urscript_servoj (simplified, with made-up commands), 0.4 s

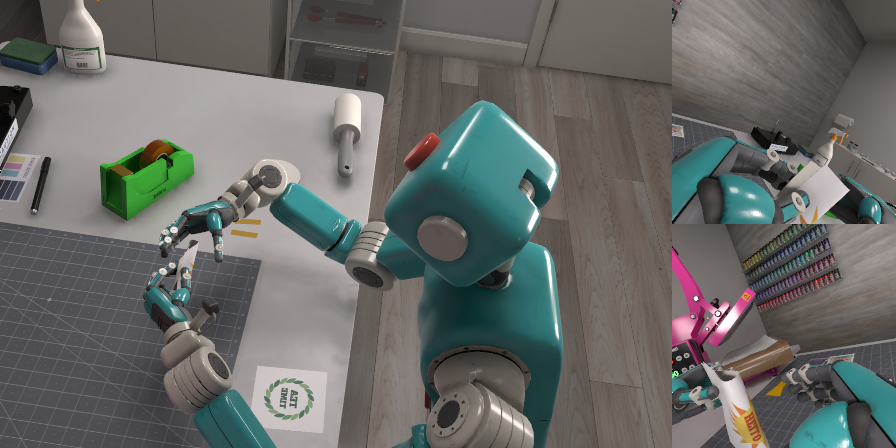R joints 35 24 8 89 93 -71 19, 421 -132 155, -5 98 -21, 99 9 15, 62, tips 10 -5 82, 14 68 83, 2 66 83, -8 66 80, -18 67 69. L joints 46 13 -35 93 76 -32 45, 422 -75 176, -11 -99 -6, -98 12 -13, 0, tips 10 -26 81, 16 -36 83, 4 -36 82, -6 -27 40, -14 -26 36. Torso joints 249. Camera 206 612 947, 3 -73 -69, -99 -12 9
right: servoj([0.6160, 0.4139, 0.1405, 1.5581, 1.6165, -1.2420, 0.3317])
right: rq_move(4)
right: set_thumb([0.010, -0.005, 0.082])
right: set_index([0.014, 0.068, 0.083])
right: set_middle([0.002, 0.066, 0.083])
right: set_ring([-0.008, 0.066, 0.080])
right: set_little([-0.018, 0.067, 0.069])
left: servoj([0.8038, 0.2256, -0.6042, 1.6257, 1.3206, -0.5525, 0.7848])
left: rq_move(255)
left: set_thumb([0.010, -0.026, 0.081])
left: set_index([0.016, -0.036, 0.083])
left: set_middle([0.004, -0.036, 0.082])
left: set_ring([-0.006, -0.027, 0.040])
left: set_little([-0.014, -0.026, 0.036])
set_torso([0.249])

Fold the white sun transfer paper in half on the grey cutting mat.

right: servoj([0.7592, 0.5275, 0.0572, 1.4036, 1.5725, -1.3735, 0.1137])
right: rq_move(48)
right: set_thumb([0.010, 0.005, 0.083])
right: set_index([0.014, 0.064, 0.084])
right: set_middle([0.002, 0.064, 0.083])
right: set_ring([-0.008, 0.063, 0.080])
right: set_little([-0.018, 0.063, 0.070])
left: servoj([0.8616, 0.1975, -0.6540, 1.4846, 1.4971, -0.5927, 0.3219])
left: rq_move(252)
left: set_thumb([0.010, -0.025, 0.081])
left: set_index([0.016, -0.035, 0.082])
left: set_middle([0.004, -0.037, 0.082])
left: set_ring([-0.006, -0.027, 0.042])
left: set_little([-0.014, -0.026, 0.038])
